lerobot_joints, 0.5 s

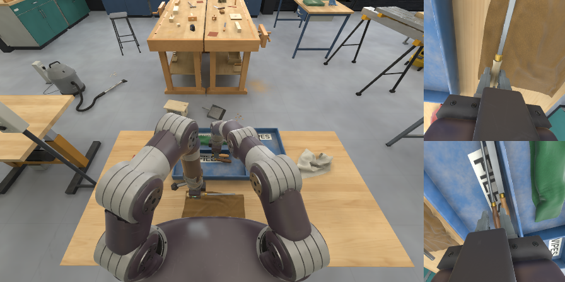R joints -18 58 39 36 0 46 -63, 547 -29 876, 1 0 -100, 99 -16 1, 26. L joints -25 33 47 102 3 -1 -69, 315 73 866, 0 0 -100, -100 2 0, 20. Torso joints 810. Base. Head 0 52. Camera 19 0 1678, 61 0 -79, 0 -100 0
{"right_j1.pos": -18.2, "right_j2.pos": 58.1, "right_j3.pos": 39.5, "right_j4.pos": 35.8, "right_j5.pos": -0.1, "right_j6.pos": 45.9, "right_j7.pos": -62.6, "right_grip.pos": 28, "left_j1.pos": -24.6, "left_j2.pos": 32.7, "left_j3.pos": 46.8, "left_j4.pos": 101.6, "left_j5.pos": 3.0, "left_j6.pos": -1.2, "left_j7.pos": -69.3, "left_grip.pos": 22, "t1.pos": 809.5, "forward.pos": 0.0, "left.pos": 0.0, "turn_left.pos": 0.0, "pan.pos": 0.0, "tilt.pos": 52.1}

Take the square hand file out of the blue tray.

{"right_j1.pos": -18.5, "right_j2.pos": 59.5, "right_j3.pos": 38.9, "right_j4.pos": 35.0, "right_j5.pos": 0.0, "right_j6.pos": 45.8, "right_j7.pos": -62.4, "right_grip.pos": 28, "left_j1.pos": -34.2, "left_j2.pos": 36.0, "left_j3.pos": 53.4, "left_j4.pos": 102.5, "left_j5.pos": 0.7, "left_j6.pos": -12.0, "left_j7.pos": -61.2, "left_grip.pos": 0, "t1.pos": 810.5, "forward.pos": 0.1, "left.pos": 0.0, "turn_left.pos": 0.0, "pan.pos": 0.0, "tilt.pos": 52.1}
